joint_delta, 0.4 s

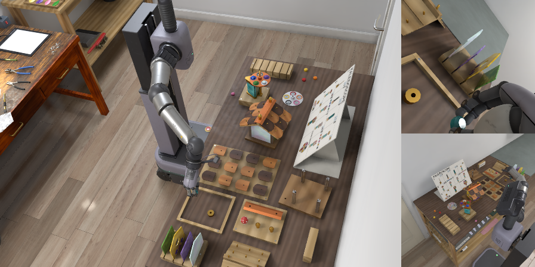R joints 133 65 14 48 -89 -60 71, 420 -685 105, 0 0 -100, -1 -100 0, 13, tips 13 26 105, 21 52 106, 5 52 106, -8 36 47. Torso joints 737. Base. Camera 938 -1414 1527, -33 55 -77, 92 37 -13

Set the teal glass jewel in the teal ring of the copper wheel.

R509500496508494497506487t501510497i499496499m500495498r500500500 B502514497
